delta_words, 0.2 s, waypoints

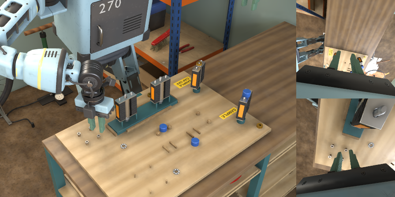R -166 856 892, 0 100 1, 93 0 -36, 22. L 347 586 1220, 0 100 0, 62 0 -78, 32. Base. Camera 1762, 0 64 77, 100 0 0

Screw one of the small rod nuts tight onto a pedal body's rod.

R right 2 down 26 near 2 cw 1 L right 0 tipright 1 open 1 B500500500
